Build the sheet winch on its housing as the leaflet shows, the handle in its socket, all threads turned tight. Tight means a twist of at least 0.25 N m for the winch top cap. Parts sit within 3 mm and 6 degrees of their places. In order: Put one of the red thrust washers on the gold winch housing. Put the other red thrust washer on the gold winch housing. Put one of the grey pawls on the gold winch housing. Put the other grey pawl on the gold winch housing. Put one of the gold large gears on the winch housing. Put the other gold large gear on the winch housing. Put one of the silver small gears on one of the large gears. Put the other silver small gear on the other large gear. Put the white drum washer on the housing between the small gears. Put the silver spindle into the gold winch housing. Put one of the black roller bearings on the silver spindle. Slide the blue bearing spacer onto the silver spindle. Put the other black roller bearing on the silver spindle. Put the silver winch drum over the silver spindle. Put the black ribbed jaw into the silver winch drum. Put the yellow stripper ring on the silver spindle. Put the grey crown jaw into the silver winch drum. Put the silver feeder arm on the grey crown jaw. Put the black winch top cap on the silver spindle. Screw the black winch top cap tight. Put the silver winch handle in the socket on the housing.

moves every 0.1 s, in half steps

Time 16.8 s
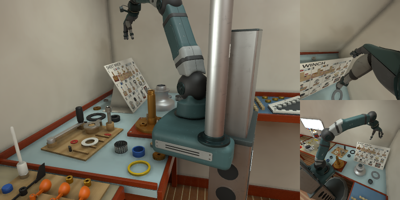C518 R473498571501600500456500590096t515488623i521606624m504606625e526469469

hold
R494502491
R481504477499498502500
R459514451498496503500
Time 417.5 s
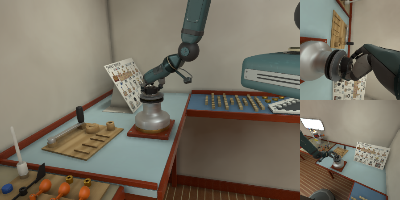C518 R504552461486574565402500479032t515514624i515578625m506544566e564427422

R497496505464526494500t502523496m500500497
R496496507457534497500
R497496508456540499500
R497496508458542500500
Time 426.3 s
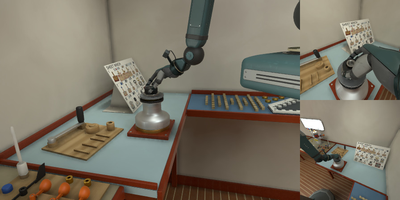C518 R503552461435574484477500597027t516519624i520576626m506545562e565430429

hold
Rt501513498i499484497
Rt500504499i499496499
Rt500499500i500501500
Rt499497500i499503500
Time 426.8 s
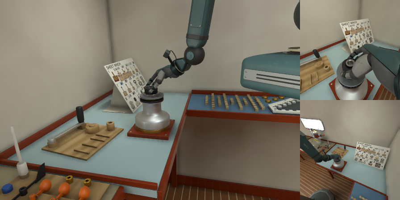C518 R504552461435574485478501597030t517518624i521580626m506545562e565430429

Rt498494500i499503500m500500501
Rt498488499i498509499m500499505
R503500502502500501500t498488500i496509499m500499506
Rt499494500i496505499m500500506
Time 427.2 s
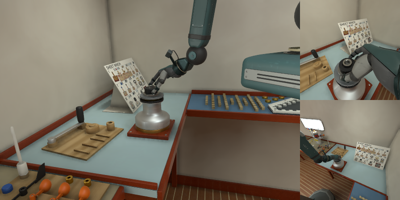C518 R505552462435574485479500598045t515506624i518588626m506544567e566430429

R502496501t500499500i497499499m500500506
R501484503501500498500t501502500i499498500m500499505
R501468503502498497500m500499504
R504458509506494490500t500501500
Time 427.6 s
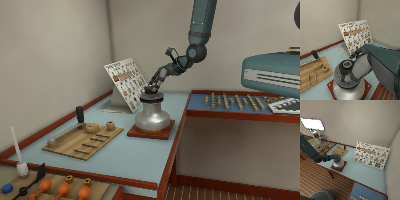C518 R505549462435575486478500598045t515506624i515588625m506543573e568427428

R505456515512488481500
R509466524515480472500
R513480536518476464500
R518494551519474458500
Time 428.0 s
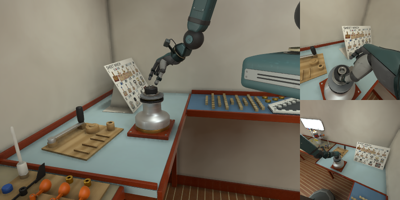C518 R508543467452587487466495594045t515506624i515588625m506543574e575420425

R520510562517470457500
R519538568517468457500
R515564568517466461500
R507584561518464467500
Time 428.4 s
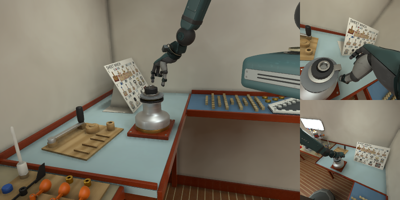C518 R513550480483598491444498583045t515506624i515588625m506543574e574424432

R503590549517466473500
R501574529513474482500
R501548514509484489500
R500522507505492496500
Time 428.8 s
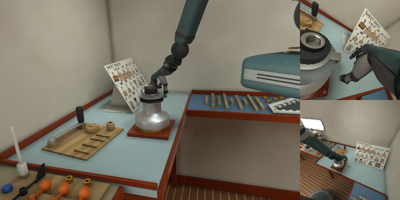C518 R513565487500600499429500571045t515506624i515588625m506543574e568436440

hold
R500500500
hold
hold
Rt500498500i500503500m500500505
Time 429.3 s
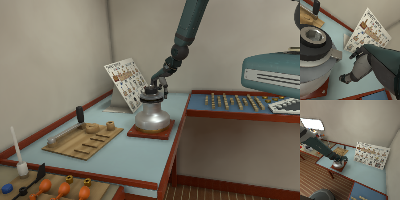C518 R513566488500600500428500570045t515506624i515588625m506543574e568437440

Rt500492501i502509501m499506524
Rt500486500i505514500m498530545
Rt500485498i505513498m497553542
Rt500490498i504508498m499554524
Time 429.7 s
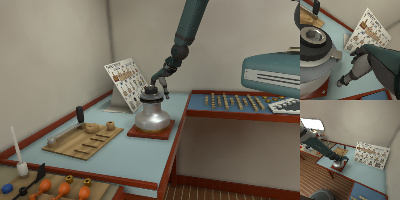C518 R513566488500600500428500570086t515491624i520602625m503582624e568437440

hold
Rm501516500
hold
B502500500
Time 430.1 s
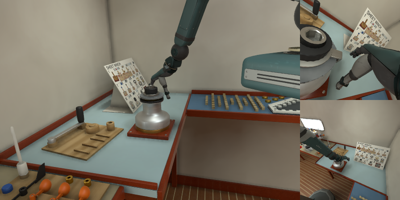C518 R513566488500600500428500570096t515488623i521604625m504606625e568437440

B511500500
B526500500
B540500500
B547500500
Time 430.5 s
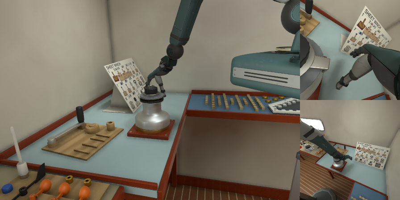C518 R508566498500600500428500570096t515488623i521604625m504607625e563437449

B544500500
B532500500
hold
hold
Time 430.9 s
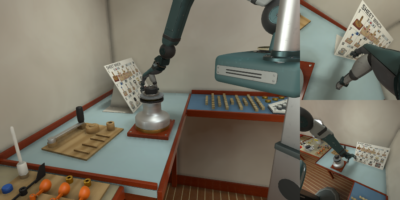C518 R502567508500600500428500570096t515488623i521604625m504607625e557437461

hold
hold
hold
hold
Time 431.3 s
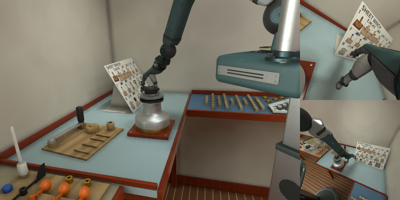C518 R503566508500600500428500570096t515488623i521604625m504607625e557437460

hold
R486498492500498500500t500505502i500495501m500494500
R467498482501494503500t500512502i500488501m500488500
R439496462501488503500m500488500
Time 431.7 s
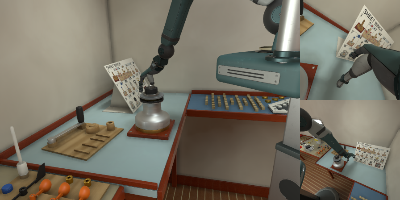C518 R498566505499600500426499568087t515494624i521594627m504598625e556437459

R416494446500484504500t500511500i500493499m500488500
R401494436501482506500i500493499m500488500
R395494430501482506500i500490499m500488500
R393494427499482506500t500504499i500490500m500488500
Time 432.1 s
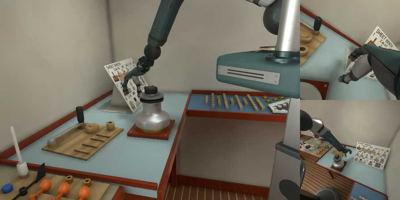C518 R477565492496600500418496557065t515504625i521584625m504583625e548440452

R394492425499482506500t500509500i500488500m500488500
R395492423500482504500t500511500i500490500m500495500
R396492422500484504500t500510500i500495500m500495500
R396492422497484505500t500510500i500497500
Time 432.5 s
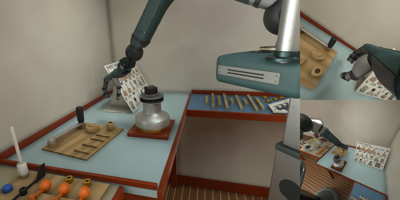C518 R455563477493600498412494547044t515515625i521574625m504574625e539445444

R396492422498486503500t500501500i500497500
R392494424496486502500t501508499i500492499m500496499
R391498428494488501500t500503499i500498499m500499499
R392510436493492500500t501511498i500495499m500497499
